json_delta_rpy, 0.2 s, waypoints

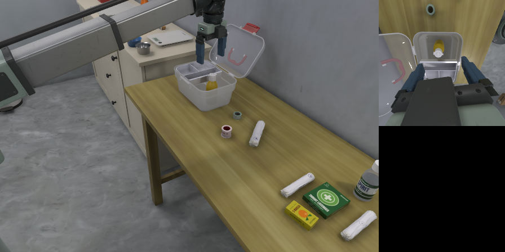R 650 723 205, 0 0 -100, -56 -83 0, 94. Camera 820 -204 608, -21 77 -61, 97 26 0

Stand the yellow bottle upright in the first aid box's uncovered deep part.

{"arm": {"position": {"x": -13.4, "y": -13.0, "z": 26.0}, "rotation": {"roll": -0.1, "pitch": 0.1, "yaw": 0.0}}}
